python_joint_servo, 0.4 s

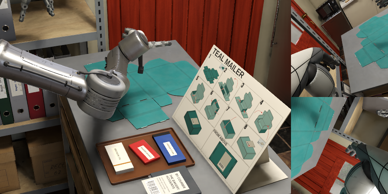R joints 53 40 -67 88 28 -11 -48, 802 -45 1081, 94 18 -29, -23 96 -15, 104, tips 6 -39 115, 25 142 112, 7 143 112, -12 143 108. L joints 18 19 8 135 20 -115 12, 521 350 1107, 0 0 -100, -100 0 0, 104, tips 9 10 133, 25 -112 135, 6 -113 135, -11 -113 131. Torso joints 874. Base. Camera -71 -1319 1864, 46 70 -55, 83 -55 0
right.servo_j([0.922, 0.694, -1.168, 1.538, 0.494, -0.196, -0.839])
right.gripper.move(0.104)
right.move_thumb(0.006, -0.039, 0.115)
right.move_index(0.025, 0.142, 0.112)
right.move_middle(0.007, 0.143, 0.112)
right.move_ring(-0.012, 0.143, 0.108)
left.servo_j([0.308, 0.327, 0.135, 2.365, 0.344, -2.015, 0.214])
left.gripper.move(0.104)
left.move_thumb(0.009, 0.010, 0.133)
left.move_index(0.025, -0.112, 0.135)
left.move_middle(0.006, -0.113, 0.135)
left.move_ring(-0.011, -0.113, 0.131)
torso.move(0.874)
base.move(0.000, 0.000, 0.000)

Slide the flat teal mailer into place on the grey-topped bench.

right.servo_j([1.041, 0.686, -1.231, 1.495, 1.003, -0.463, -0.889])
right.move_thumb(0.005, -0.039, 0.115)
right.move_index(0.025, 0.142, 0.111)
right.move_middle(0.007, 0.143, 0.113)
right.move_ring(-0.011, 0.143, 0.109)
